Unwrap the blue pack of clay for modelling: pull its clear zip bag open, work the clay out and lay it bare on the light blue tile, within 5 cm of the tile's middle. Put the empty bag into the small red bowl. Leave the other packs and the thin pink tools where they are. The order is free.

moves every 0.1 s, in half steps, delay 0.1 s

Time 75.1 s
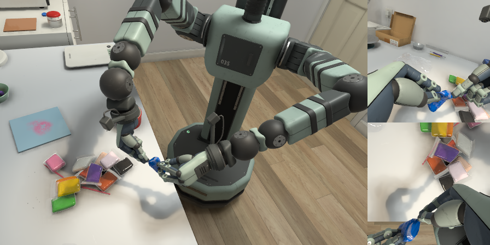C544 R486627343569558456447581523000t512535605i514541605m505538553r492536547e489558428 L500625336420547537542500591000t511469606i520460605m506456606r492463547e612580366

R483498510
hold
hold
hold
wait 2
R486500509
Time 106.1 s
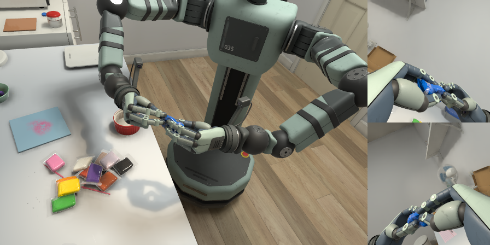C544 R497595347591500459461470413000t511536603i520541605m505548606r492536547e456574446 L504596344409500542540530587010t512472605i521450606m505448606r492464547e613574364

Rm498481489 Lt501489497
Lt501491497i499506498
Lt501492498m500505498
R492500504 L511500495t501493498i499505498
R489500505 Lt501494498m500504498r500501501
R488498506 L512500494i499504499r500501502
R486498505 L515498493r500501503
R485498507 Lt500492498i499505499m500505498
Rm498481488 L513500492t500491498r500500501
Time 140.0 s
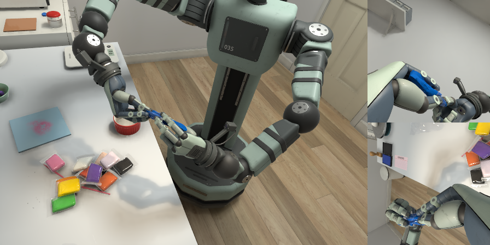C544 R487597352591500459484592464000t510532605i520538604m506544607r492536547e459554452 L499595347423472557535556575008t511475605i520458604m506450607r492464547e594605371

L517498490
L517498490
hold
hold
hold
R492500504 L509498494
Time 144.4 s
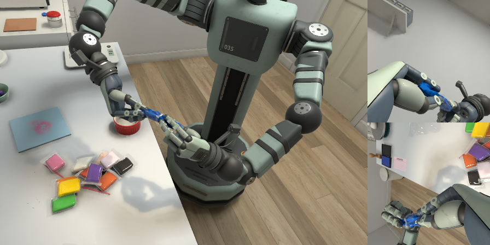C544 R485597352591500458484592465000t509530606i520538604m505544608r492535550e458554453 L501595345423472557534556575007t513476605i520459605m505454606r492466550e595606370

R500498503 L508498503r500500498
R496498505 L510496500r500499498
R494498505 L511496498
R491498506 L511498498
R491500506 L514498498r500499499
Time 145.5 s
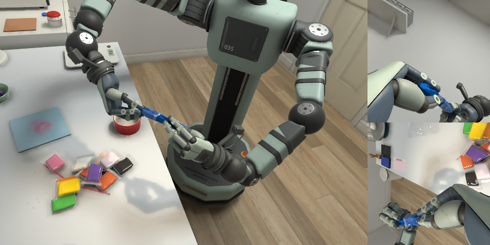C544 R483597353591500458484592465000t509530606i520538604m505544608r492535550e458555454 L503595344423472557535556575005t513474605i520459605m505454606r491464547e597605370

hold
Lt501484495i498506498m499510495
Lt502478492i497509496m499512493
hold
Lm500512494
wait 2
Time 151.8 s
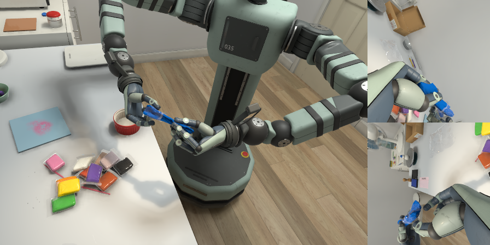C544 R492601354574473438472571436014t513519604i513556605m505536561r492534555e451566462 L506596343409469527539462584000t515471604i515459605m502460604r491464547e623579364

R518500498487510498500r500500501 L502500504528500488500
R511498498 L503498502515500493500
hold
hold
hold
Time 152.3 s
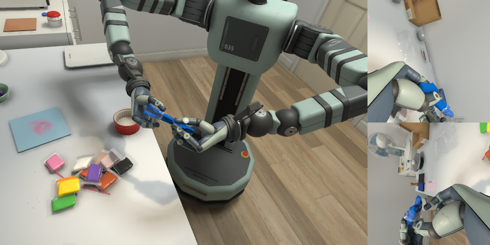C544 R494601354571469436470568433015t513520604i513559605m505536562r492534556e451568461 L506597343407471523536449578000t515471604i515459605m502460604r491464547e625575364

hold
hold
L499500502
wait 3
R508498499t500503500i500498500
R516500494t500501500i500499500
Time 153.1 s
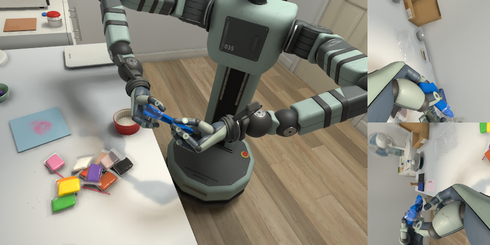C544 R494601354570469436470568433015t513520604i513559605m505536562r492534556e451568460 L506597343407471524536449578000t515471604i515459605m502460604r491464547e624576364

R514500495t500504499i500496499m500500498r500500498
Rt500502500i500498500m500501500r499500500
Rt500501500i500499500r500500501
Rt500502500i500498500m500500499r500500499
Rt500501500i500499500m500500501r501500500
Rt500502500i500498500m500499500
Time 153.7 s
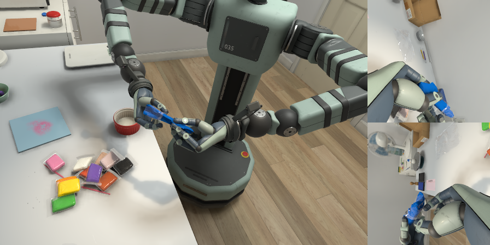C544 R496601353571469436470568433009t513524604i513555605m506537562r492534555e451568459 L506597343407471524536449578000t515471604i515459605m502460604r491464547e624576364

Rt500503500i500497500m500500499r500500499
Rt500499500i500501500m500500501r500500501
Rt500503499i500497499m500500499r500500499
Rt500499500i500501500m500500501r500500501
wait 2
Rt500501501i500499501
Rt500503501i500497501
Rt500504500i500496500
Rt499505500i500493500
Rt500505500i501494500
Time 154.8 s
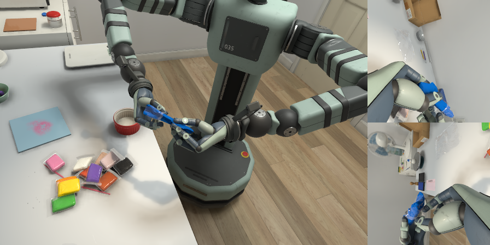C544 R496601353571469436470568433004t513528605i513551606m506536562r492534555e451568459 L506597343407471524536449578000t515471604i515459605m502460604r491464547e625576364

Rt500505500i501494500
Rt500505500i501493499
Rt500505500i501494499
Rt500505500i501494498
Rt500507499i501494498
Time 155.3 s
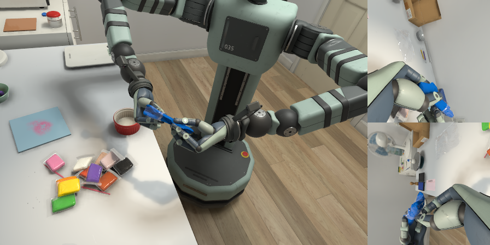C544 R496601353571469436470568433000t513533605i514544606m506536562r492534555e451568459 L506597343407471524536449578000t515471604i515459605m502460604r491464547e624576364

Rt500508499i500496499
Rt501515494i502487495m500500499r500500499
Rt503525488i505475488m500500497r500500497
Rt505535481i508466479
Ri507467480m500500497
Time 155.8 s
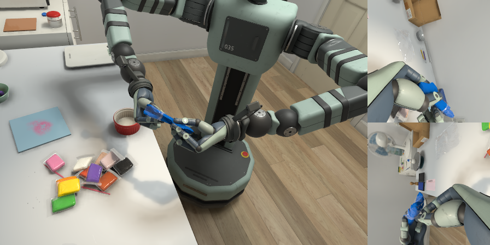C544 R496601353571469436470568433000t512534605i514543605m506537560r492534553e451568459 L506597343407471524536449578000t515471604i515459605m502460604r491464547e625576364

R502498501t505536482m500500497r500500498
Rr500500498 L502498501
Rt509528485i505477483m500500497r500500498
Rt509523488i503486489m500500498r500500498
R500498503i502492493m500500498r500500498
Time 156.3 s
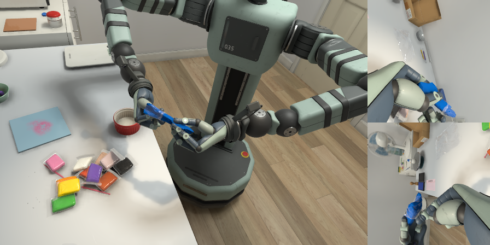C544 R496601353571469436470568433000t507548601i518521595m505540557r492534550e451568459 L506597343407471524536449578000t516471604i515459605m502460604r491464547e624576364

Ri501494495r500500498
Rm500499499r500501498
Rt506492504i496519510
Rt505488504i496520510m500496502r500501502
Rt508511494i501497498
Rt509523489i503485490m500498500r500501501
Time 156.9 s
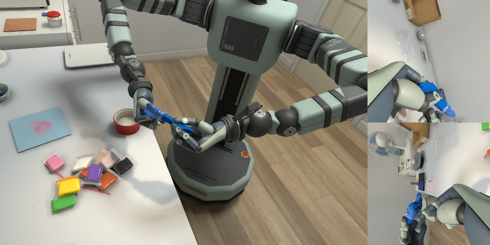C544 R496601353571469436470568433000t507545602i516530600m505539558r492535550e451568459 L506597343407471524536449578000t516471604i515459605m502460604r491464547e624575364

Rt509526486i504481485m500500498r499501499
Rt509523487i503488490r499501498
Rm500499499
Ri502492493r500500498
Rt505487504i497520510m500497502r500499502
Ri497521511m500496503r501498504
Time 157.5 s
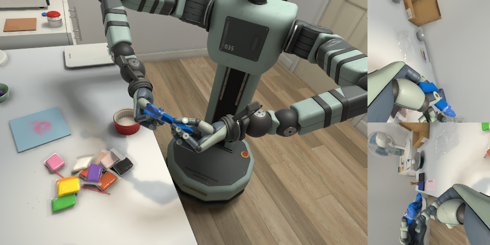C544 R496601353571469436470568433000t507550600i518521595m505542557r491536547e451568459 L506597343407471524536449578000t516471604i515459605m502460604r491464547e624575364

Rt504487503i498520510m500495503r500498506
Rt504497501i500508504r500499504
Rt506510497i502493497m500498500r500500501
Rt506517494i503485491m500500498r500501499
Rt506513495i502490494
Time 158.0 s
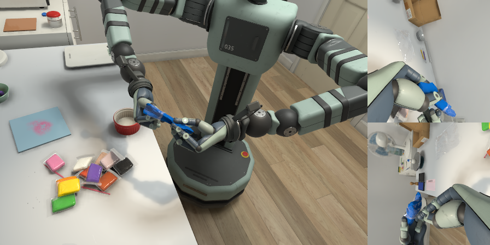C544 R496601353571469436470568433000t507543602i516533602m505537560r491534553e451568459 L506597343407471524536449578000t516471604i515459605m502460604r491464547e624576364

Rt506498501i499506501m500499501r500500501
Rt505483502i497518504m500499503r500499503
Rt505480502i497521504
Ri497523506
Rt506486503i497518505
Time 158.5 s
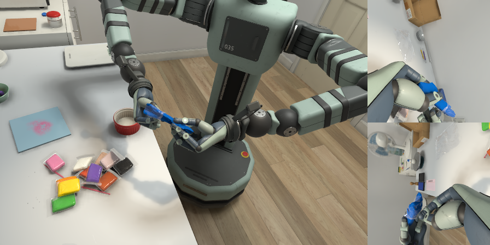C544 R496601353571469436470568433002t510528603i514548604m505537562r491534555e451568459 L506597343407471524536449578000t516471604i515459605m502460604r491464547e624576364

hold
hold
hold
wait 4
R500494503
R499490504
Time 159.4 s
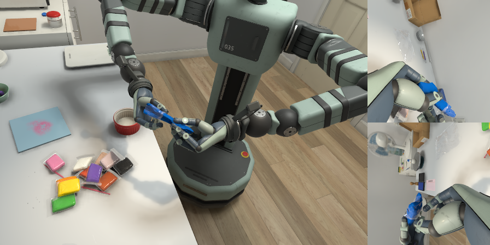C544 R496601353571469436470568433010t513523605i513555606m505537562r491534555e451567459 L506597343407471524536449578000t516471604i515459605m502460604r491464547e624576364

hold
hold
R503498502
hold
Rt500503500i500497500
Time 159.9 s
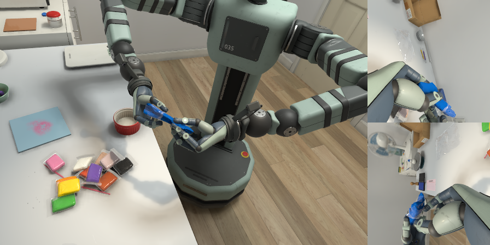C544 R496600353571469436470568433010t513523605i513555606m505537562r491534555e451567460 L506597343407471524536449578000t516471604i515459605m502460604r491464547e624576364

Rt500507500i501494500
Ri501493500
Rt500506500i501493500
Rt500506500i501493500
Rt500505500i501493499
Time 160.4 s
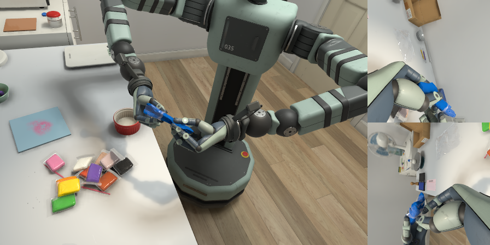C544 R496600353571469436470568433000t513531605i514547606m505537562r491534555e451567460 L506597343407471524536449578000t516471604i515459605m502460604r491464547e624576364

Rt500506500i501493499
Rt500507499i501493498
Rt500508499
Rt501507498
Rt501512496i501490496m500499498r500500499
Rt501515494i502486494m500500497r500500497
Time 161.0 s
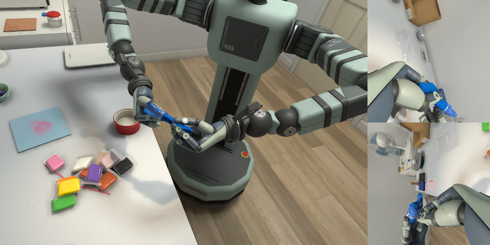C544 R496600353571469436470568433000t512533606i514544606m505537562r491534555e451567460 L506597343407471524536449578000t516471604i515459605m502460604r491464547e624576364

Rt502515494
Rm500500497
Rr500500498
Rm500500497r500500498
Rr500500498
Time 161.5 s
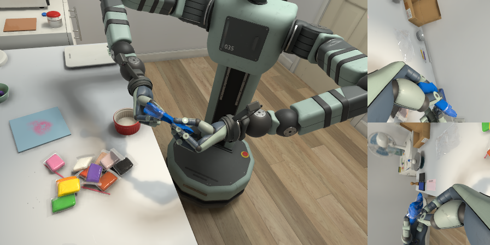C544 R496600353571469436470568433000t512533605i514544606m505537557r491534551e451567460 L506597343407471524536449578000t516471604i515459605m502460604r491464547e624576364

Rt502517494i503484494m501500497r500500498
R498498503t502518493i503483493r500501498
R495498504m500500498r500501498
R492498504t502519493m500500498
R493498507m500501498r500501499
R493498507r500501499
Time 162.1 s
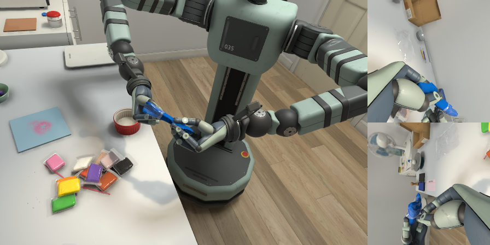C544 R495600354571469436470568433000t512533605i514543606m505537554r491535548e451567461 L506597343407471524536449578000t516471604i515459605m502460604r491464547e624576364

R494498505
R495498504r500501499
hold
hold
hold
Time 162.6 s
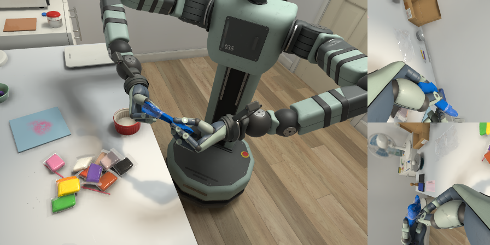C544 R493600354571469436470568433000t512533605i514543606m506538553r491536547e450567462 L506597343407471524536449578000t516471604i515459605m502460604r491464547e624576364

R498498503
R494498505
R490500507
R490500507
R490498507
R491498506
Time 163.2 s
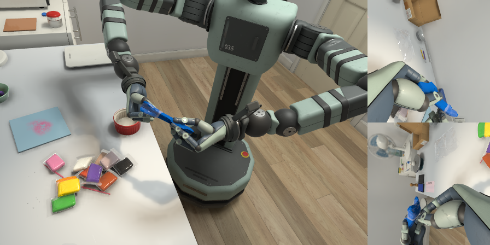C544 R491600355571469437470568433000t511534605i514543606m506538553r491536547e450567464 L506597343407471524536449578000t516471604i515459605m502460604r491464547e624576364

R494500505
hold
hold
hold
R495500504
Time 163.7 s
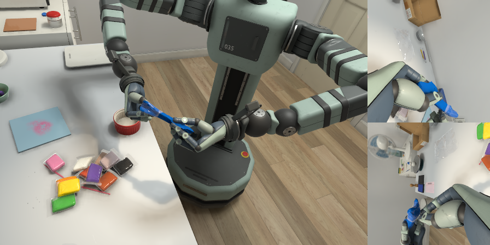C544 R490600356570469436470568433000t509539603i515539604m506538553r491536547e450567464 L506597343407471523536449578000t516470604i515459605m502460604r491464547e624576364

R494498505t505513495i502487494
R493496507
R493498507t506514496
R493500507t507514496
R491500506
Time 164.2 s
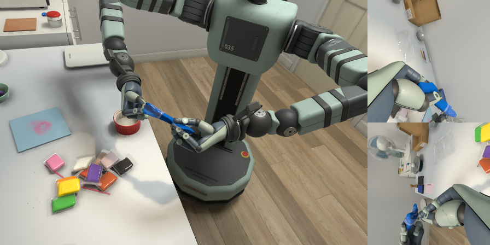C544 R488600357570469436470568433000t507539604i515537604m506538553r491536547e449568466 L506597343407471523536449578000t516470604i515459605m502460604r491464547e624576364

Ri502488494
Rt507515495
Rt506498501i499505502m500499503r500499503
Rm500498505r500498505
Rt505498500m500498507r500498506
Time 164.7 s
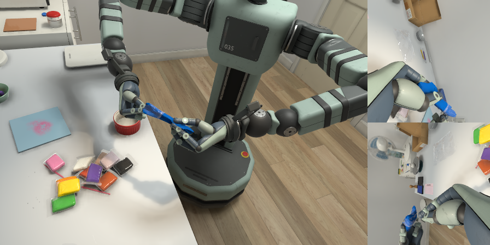C544 R487600357571469436470568433000t507537604i515540605m506538555r491535549e449568467 L506597343407471524536449578000t516470604i515459605m502460604r491464547e624575364

Rt505499500i500503501m500499506r500499505
Rt505502499i501500500
Rm500500501r500500501
Ri501499499
Rt504503499i501499499m500500498r500500498
Rt504502499i501500500
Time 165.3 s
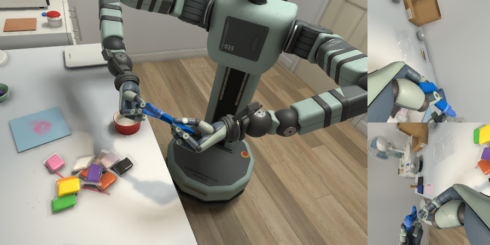C544 R487600357571469436470568433000t508538603i516539604m506536561r491534554e449568467 L506597343407471524536449578000t516470604i515459605m502460604r491464547e624576364

Rt502493501i500511503m499500505r500500499
Rt502476504i501529505m499506526
Rt498460502i503539502m499528541r500500502
Rt502459499i504536498m501548538r500500503
Rt503471496m501543520
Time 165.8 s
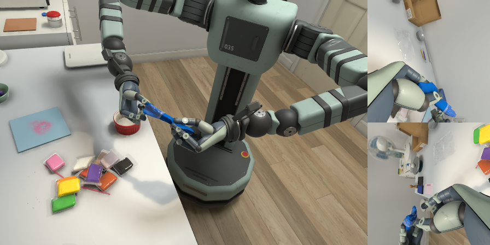C544 R487600357571469436470568433051t508504606i519577608m505559601r491534554e449568467 L506597343407471524536449578000t516470604i515459605m502460604r491464547e624576364

Ri502513497m500529505
Rm500513499
Ri500503499
R502498501499500502500t501503501i499499500m500499500
R501492498504494508500t501510502i499495501m500495501
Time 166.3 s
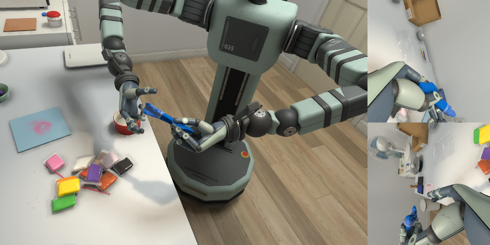C544 R487600357571469436470568433081t512490603i521588605m505589605r491534555e449568467 L506597343407471524536449578000t516470604i515459605m502460604r491464547e624576364

R498486496516486516500t501513502i499492501m500491501
R496482495521480522500t500513501i500490500m500490500
R495482494522480524500t500511500i500490500m500489500
R495484494522480524500t500510500i500490500m500489500
R496482492522480524500t500510500i500490500m500489500
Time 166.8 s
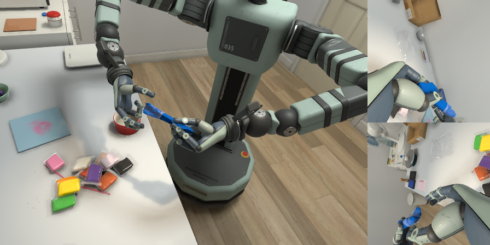C544 R486597356583490444468572439056t512506605i520575605m505575606r491534555e453557465 L506597343407471524536449578000t516470604i515459605m502460604r491464547e624576364

R502488494516484519500t500505500i500489500m500489500
R508494496t500504500i500496500m500495500
Rt500503500i500496500m500496500
hold
Rt500502499i500497499m500497499
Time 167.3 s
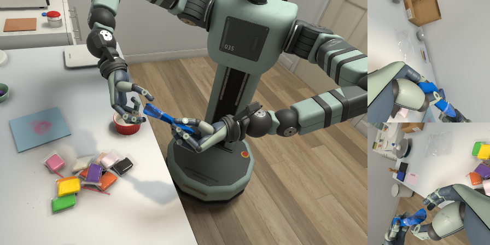C544 R486595355588503452466574443034t513516604i520563605m505563605r491534555e455552462 L506597343407471524536449578000t516470604i515459605m502460604r491464547e624576364

Rt500501500i500499500m500500499
Ri500499500m500499500
Rt500504500i500496500m500496500
Rt500505500i500495500
Rt500505500i500495500m500495500
Rt500505500i500495500m500495500
Rt500505500i500495500m500495500
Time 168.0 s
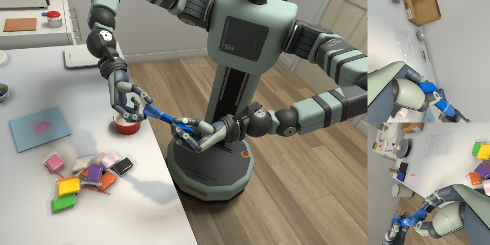C544 R486595355588503452466574443023t513521605i520557605m505557605r491534555e455553462 L506597343407471524536449578000t516470604i515459605m502460604r491464547e624575364

Rt500505500i500495500m500495500
Rt500505500i500494500m500495500
Rt500506500i500494500m500495500
Rt500507499i500493499m500495500
Rt500508499i499492499m500495500
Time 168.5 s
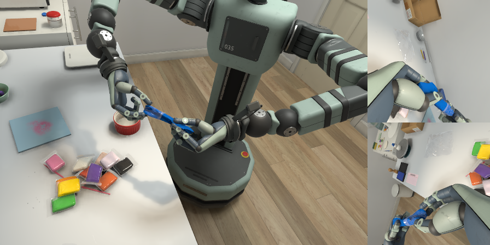C544 R486595355588503452466574443014t512524605i521552606m505550606r491534555e455553462 L506597343407471524536449578000t516470604i515459605m502460604r491464547e624575364

Rt500504499i499492499m500494500
Ri499492499m500494499
Ri499491499m500493499
Ri499491498m500493499
Ri499492498m500493499
